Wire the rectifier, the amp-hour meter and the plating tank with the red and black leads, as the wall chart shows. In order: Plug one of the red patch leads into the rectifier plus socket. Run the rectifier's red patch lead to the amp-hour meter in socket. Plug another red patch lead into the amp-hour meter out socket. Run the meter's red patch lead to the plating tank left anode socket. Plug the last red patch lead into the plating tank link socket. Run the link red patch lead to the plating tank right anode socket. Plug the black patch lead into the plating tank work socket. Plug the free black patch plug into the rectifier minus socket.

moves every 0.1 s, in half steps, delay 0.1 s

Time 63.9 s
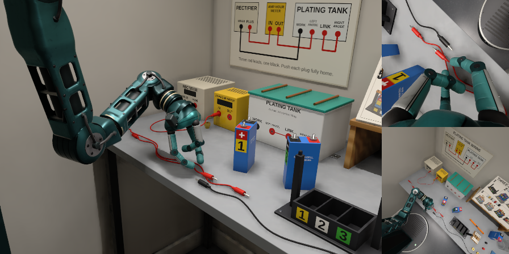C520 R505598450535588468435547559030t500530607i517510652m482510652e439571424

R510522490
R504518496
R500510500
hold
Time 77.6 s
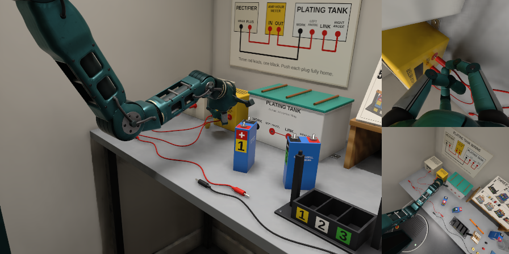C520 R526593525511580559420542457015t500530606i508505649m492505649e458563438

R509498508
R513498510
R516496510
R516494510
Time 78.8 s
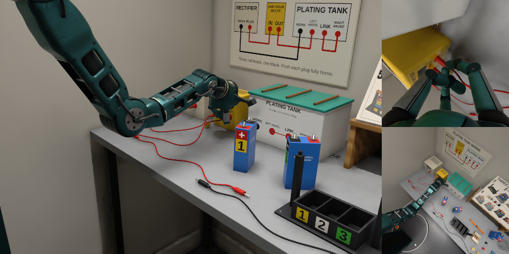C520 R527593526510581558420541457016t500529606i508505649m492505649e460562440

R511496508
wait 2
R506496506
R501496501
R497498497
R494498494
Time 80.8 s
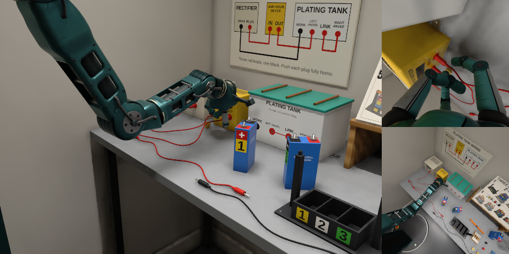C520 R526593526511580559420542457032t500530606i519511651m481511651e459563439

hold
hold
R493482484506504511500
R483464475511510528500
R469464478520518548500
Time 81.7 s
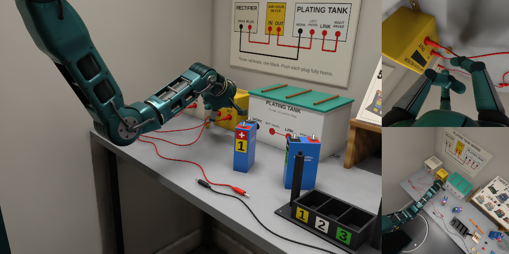C520 R515585522486565575402502480030t500530606i518510653m483510652e457565434

R452488514523530573500
R453488516522530572500
R456488519519532572500
R462486519517532571500
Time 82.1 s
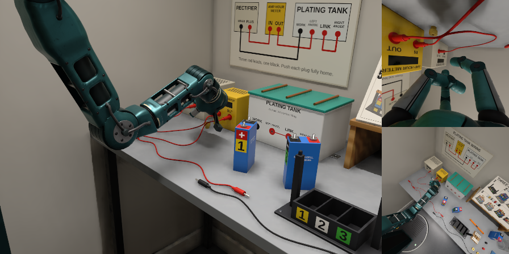C520 R506582525477544587409459496030t500530607i518510653m483510652e455566432

R465488519516534572500
R469492520513534572500
R473494519510536572500
R475496517507536572500
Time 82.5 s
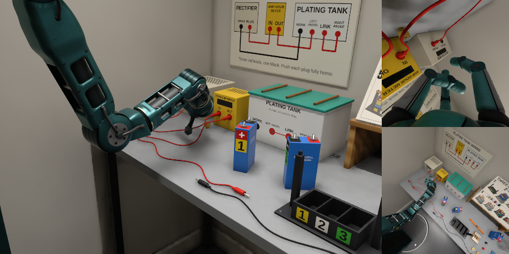C520 R498579530484520597449415509030t500530606i518510653m483510652e451568431

R476498516505538572500
R477502514503538571500
R476506513500538571500
R476510510498538571500
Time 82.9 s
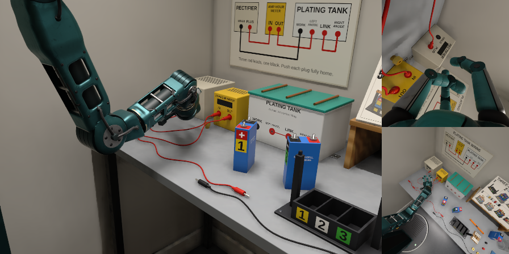C520 R493579533501513599495401513030t500530607i518510653m483510652e448568431

R477512509495540571500
R473516507492540571500
R470518504490538569500
R467518502488538569500
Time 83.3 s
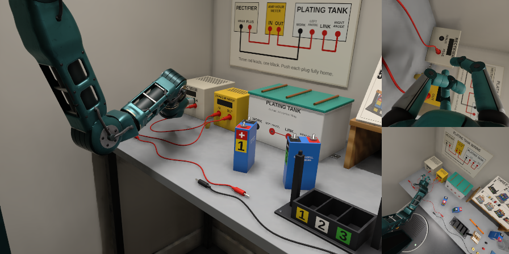C520 R488582535523525594554417509030t500530606i518510653m483510652e445569431

R465518499485540569500
R459518496483538568500
R455518495481538568500
R450516493479538569500
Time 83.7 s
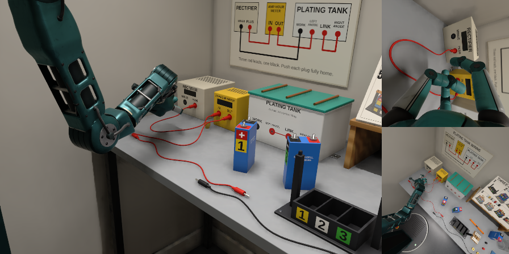C520 R481586534530546584586449498030t500530606i517510653m483510652e444569432

R448514490478536568500
R445512488475534568500
R441508486473534569500
R439506485472534568500
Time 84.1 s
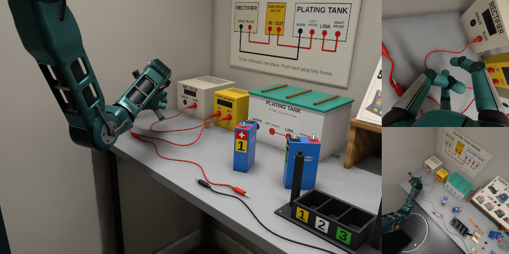C520 R469590532520572566597494477030t500530606i517510653m483510652e444568435

R439502485472534568500
R439500488471532569500
R443502489471530567500
R453508493472526557500
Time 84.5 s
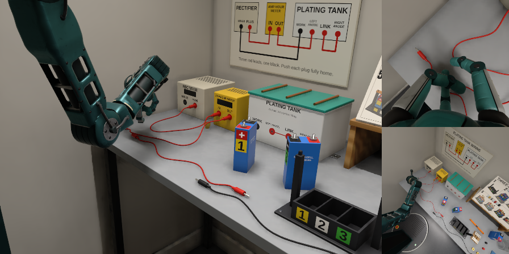C520 R454591528489589545578536448030t500530606i517510653m483510652e444567438

R463514497479520544500
R476518502487512527500
R489516503494506511500
R496508501
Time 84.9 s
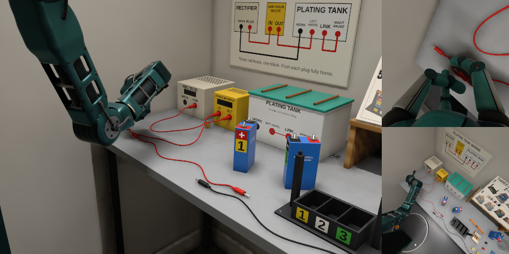C520 R447594527470589535560546434030t500530607i517510653m483510652e445567438

hold
hold
hold
R490514516
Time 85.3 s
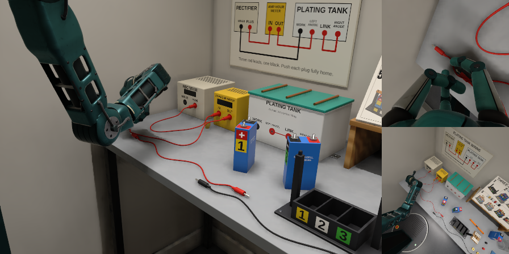C520 R446595527470588535558547433030t500530606i517510653m483510652e444567438

R479528530501502501500
R479530530
R485526521
R492522511
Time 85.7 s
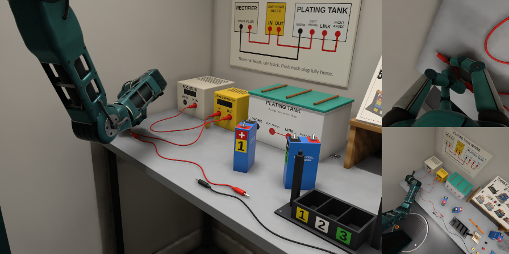C520 R443600532469588536558547433030t500530606i517510653m483510652e444567440

R496518504
R499510499
R499504499
hold
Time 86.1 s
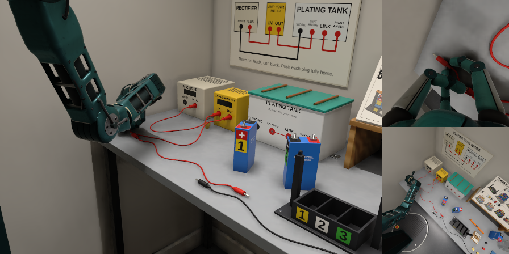C520 R442602533469588536558548433029t500530606i517510652m483510652e443566440

R500504500m499501500
Ri491495501m509495501
Ri483490492m517490492
Ri486492492m515491492
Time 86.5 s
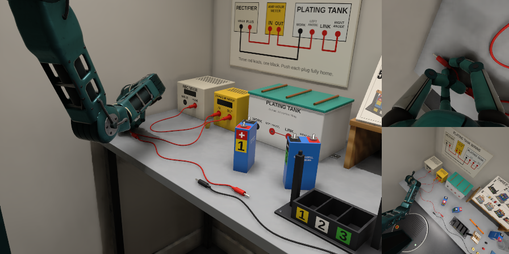C520 R442602533469588536558547433023t500530606i513508653m487508653e443566440

Ri490494493m511494492
Ri493497496m507497496
Rm507497496
Rm507497496
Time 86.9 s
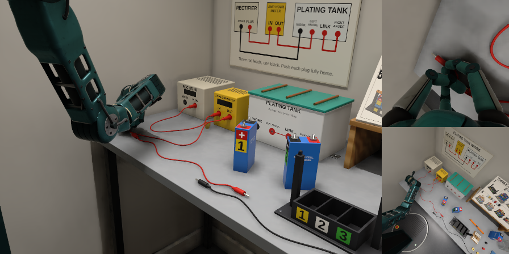C520 R442603533469588536557547433014t500530607i507504649m493504649e443566440

Rt500500498m507497496
Rm507497496
Rt500500499m507497496
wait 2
R500490500
R500478500
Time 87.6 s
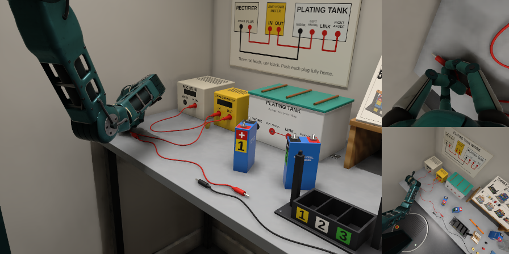C520 R442603533469588536557547433014t500530605i507504649m493504649e443566440

R500458500
R500446500
R500462500
hold
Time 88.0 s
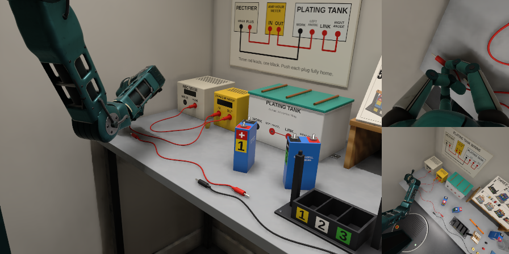C520 R442594533469588536557547433014t500530605i507504649m493504649e444566442

hold
hold
Rt500500501i483490487m517490487
Ri482490486
Rt500500501
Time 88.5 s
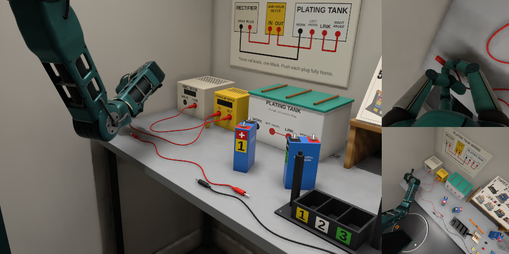C520 R442594533469588536557547433014t500530605i507504649m493504649e444566442

hold
hold
hold
hold
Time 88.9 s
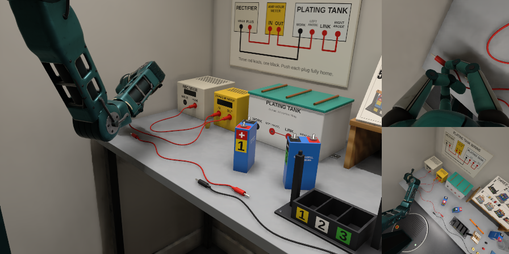C520 R442594533469588536557547433014t500530606i507504649m493504649e444566442

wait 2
R511476494500504497500
R527454487501510496500
R554456469499522493500
R576472449497530489500
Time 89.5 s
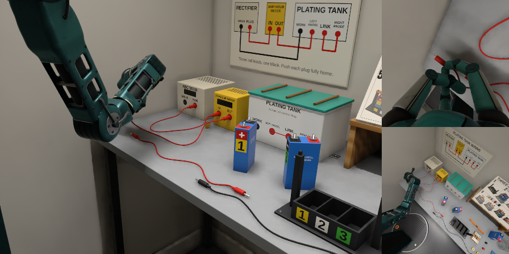C520 R448587530475589538553546429014t500530606i507504649m493504649e444566440

R587488437494536486500
R587500434491536486500
R586508433490536487500
R582514432489536486500
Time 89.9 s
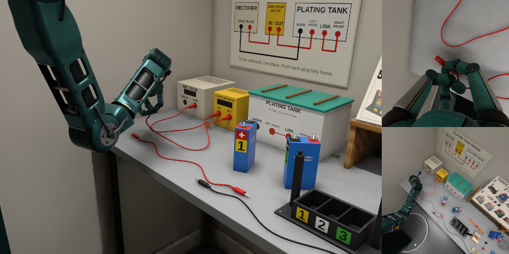C520 R465586518492592539539539416014t500530606i507504649m493504649e444569433

R580516430487538485500
R583514430486538483500
R586510433484540482500
R589506439483542480500
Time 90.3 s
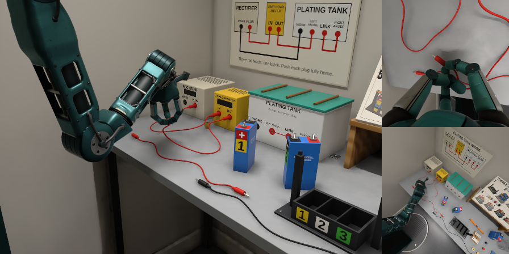C520 R485589502514595528515526405014t500530606i507504649m493504649e442571425

R595498456484542476500
R602486477487542473500
R600474504493542470500
R596466525500540472500
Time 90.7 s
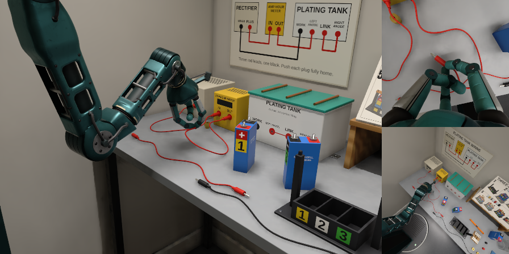C520 R507586495537592512488518402014t500530606i507504649m493504649e446569428

R596462536510538473500
R598468535515536476500
R600486512518536479500
R599508485520538483500
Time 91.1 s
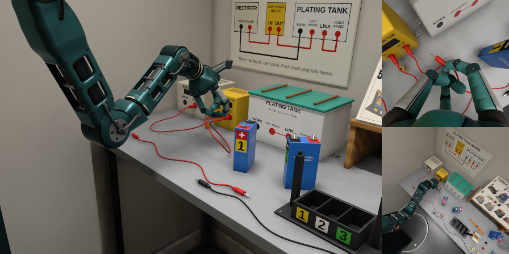C520 R525580501552585508468528409014t500530606i507504649m493504649e450567435

R590530460520534489500
R578544447517530494500
R561548450511522497500
R546542464507516499500
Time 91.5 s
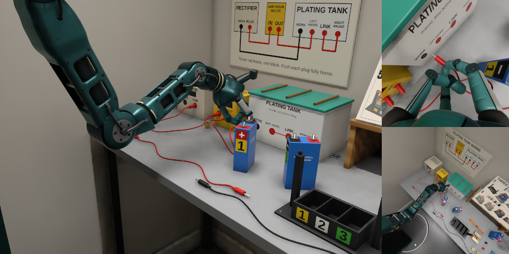C520 R543586492559581505450541424014t500530606i507504649m493504649e454566433

R530530481503510500500
R516516496
R507506501
hold
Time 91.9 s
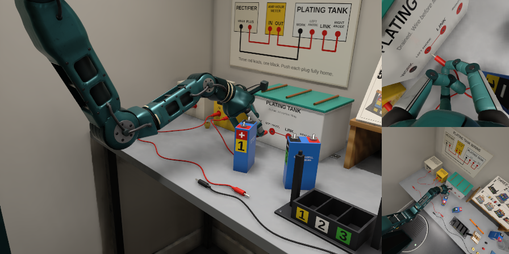C520 R549592489559581503446542428014t500530606i507504649m493504649e456566432

hold
hold
R506504506
R510510510
R510508510
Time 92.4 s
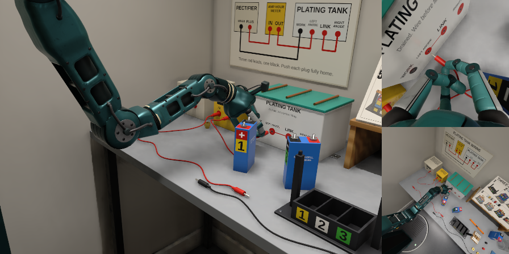C520 R550592489559581503446543428014t500530606i507504649m493504649e456566433

R509502508
R507498507
R506498506
hold
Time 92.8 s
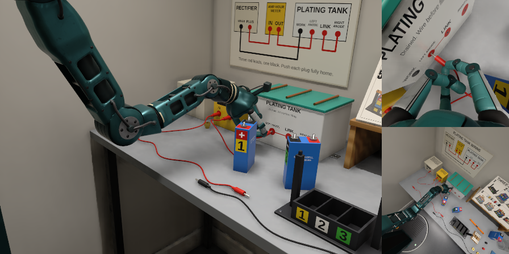C520 R552593491559581503446542428014t500530606i507504649m493504649e458565434

R501500501
hold
hold
R500496503
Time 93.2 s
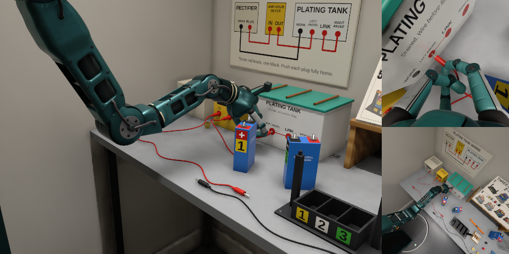C520 R552593491559581503446542428014t500530606i507504649m493504649e458564435

R500492506
R503494508
R506496508
R509498508
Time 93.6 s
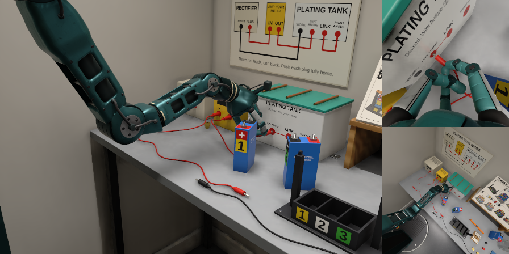C520 R552592492559581502445542427014t500530606i507504649m493504649e459564435

R511498511
R513500510
R511500511
R511498511
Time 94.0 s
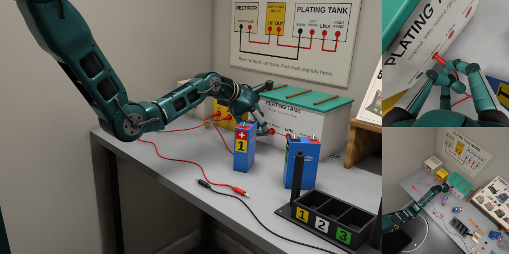C520 R553593493559581502445542427014t500530606i507504649m493504649e460563437

R511496514
R511494514
R513494515
R511498511
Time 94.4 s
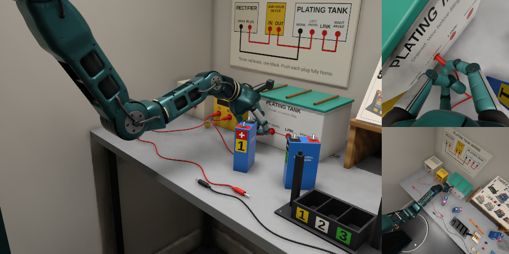C520 R554592494559581502445541427014t500530606i507504649m493504649e461562437

R510498510
R510502510
R511504508
R513502510
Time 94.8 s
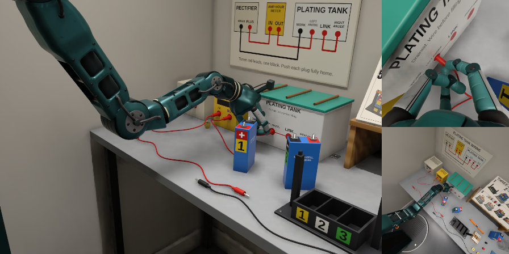C520 R554592494559581502445542427014t500530606i508504649m493504649e462562438

R511500511
hold
hold
R506500506
R500500503
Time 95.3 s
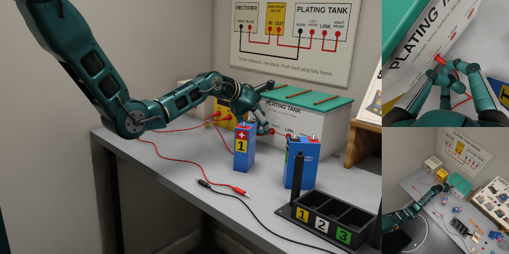C520 R554592494559581502445542427014t500530606i507504649m493504649e461562438

R496500499
R493502496
R494502494
R494502494
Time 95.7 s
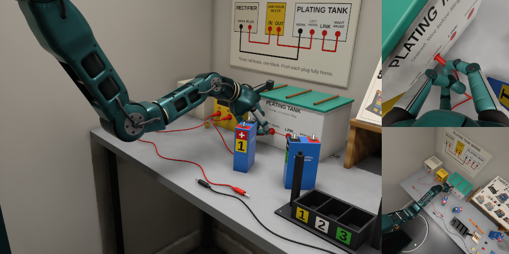C520 R554592494559580503446543428014t500530606i507504649m493504649e460563437

hold
hold
Rt500499499i500500498m499501499
Ri509505499m491505499
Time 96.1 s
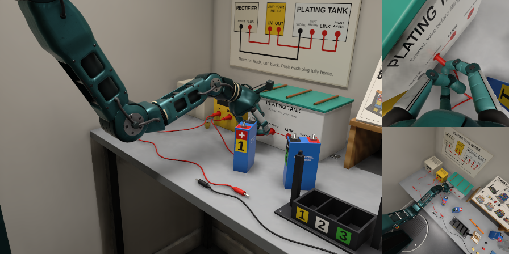C520 R554592493559580503446543428014t500530606i507504649m493504649e460563436

hold
Ri509505499m491505499
Rt500501501i508505503m492505503
Ri504502504m496502504
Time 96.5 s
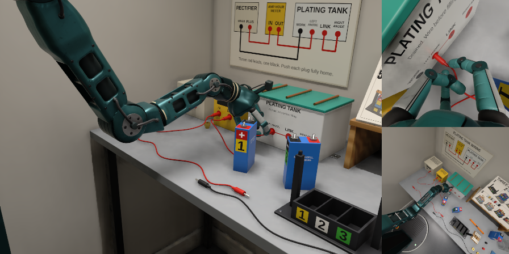C520 R553593493559581503446543428028t500529605i517510648m484509648e460563436

Ri501500504m499501504
hold
Ri498499501
hold
hold
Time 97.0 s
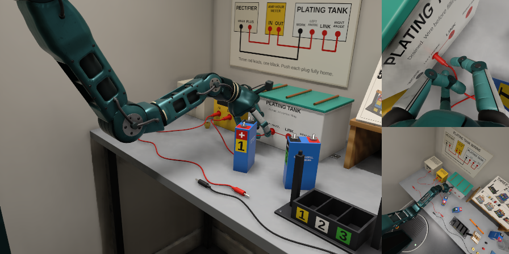C520 R553593493559581503446542428031t500530606i518510652m482510652e460563436

R475482503501494501500
R445468507501486504500
R412472512501470507500
R390484515501456513500
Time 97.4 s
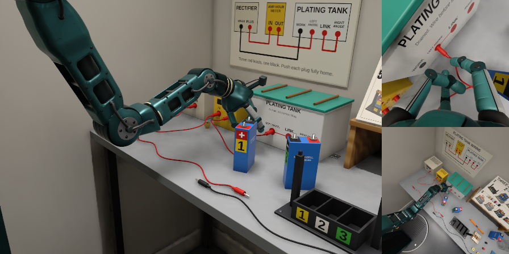C520 R546588494557582508450542424030t500530606i517510652m482510652e457565434

R378492518502446518500
R377496519502444521500
R376500518502444521500
R376502515502444521500
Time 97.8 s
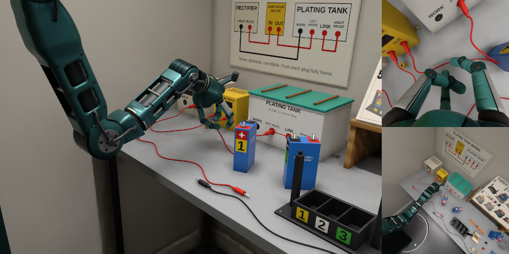C520 R516587498537588529481538410030t500530606i517510652m482510652e446570425

R377502513503444520500
R377504513503446520500
R376508515503444520500
R377510516504442521500
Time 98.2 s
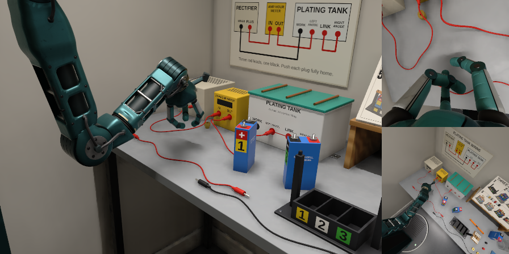C520 R493587501515590540509539408030t500530606i517510652m482510652e442571422

R378510518504440521500
R381514518503438523500
R401520515502446518500
R425524513503458514500
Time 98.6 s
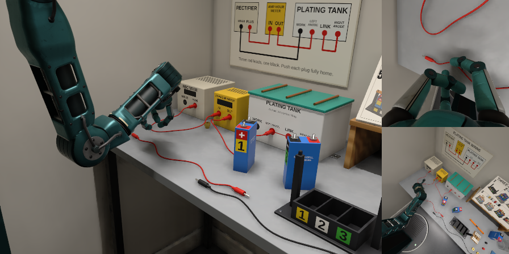C520 R465591505482589541543545422030t500530606i517510652m482510652e441571422

R456522510501474510500
R482516507
R496510504
R499504501
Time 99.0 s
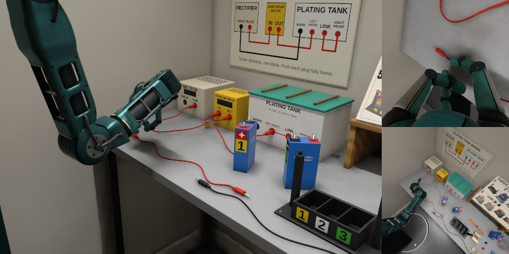C520 R458594506474588539550547428030t500530606i517510652m482510652e441571423

hold
hold
R492514514500494500500
R482528527499490499500
R480532528
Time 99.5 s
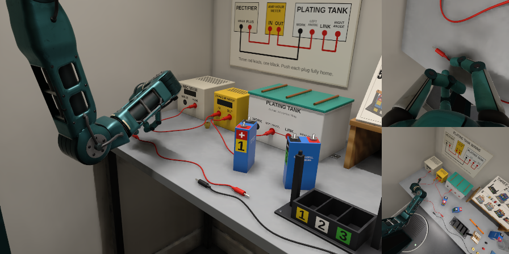C520 R458595507473588539551547428030t500530606i517510652m482510652e441571424

R485528521500498500500
R492522511
R497518503
hold
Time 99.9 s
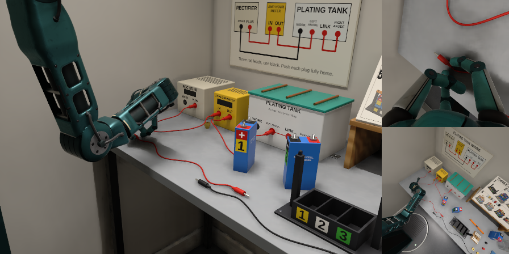C520 R454601512472588537554547430030t500530606i517510652m482510652e441571426

R500504500
Ri500500501m500500501
Rm501500502
Ri501501502
Ri502501502m500500503
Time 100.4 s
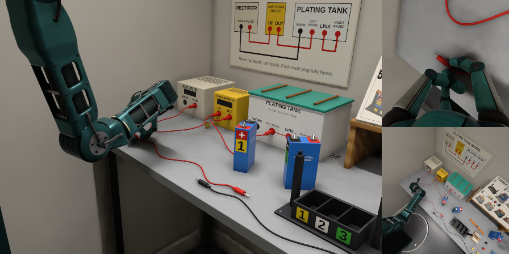C520 R454602512472588538553547430029t500530606i516510652m484509652e441571426

R501506501m499501502
Ri503502501m497502501
hold
hold
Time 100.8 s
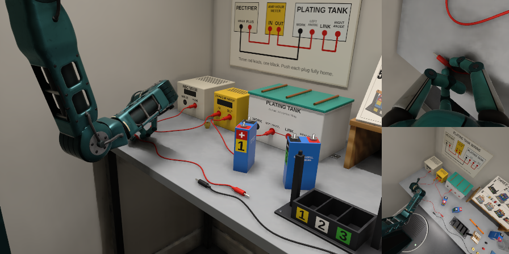C520 R454602512472588538553547430028t500530606i516509653m485509653e441571426

hold
Ri483490492m517490491
Ri482490491m518489490
hold
hold
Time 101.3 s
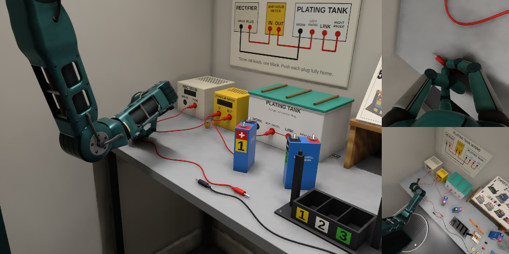C520 R454603512472588537553547430015t500530606i508504649m493504649e441571426

hold
hold
hold
Rt500499499i491496495m510494494
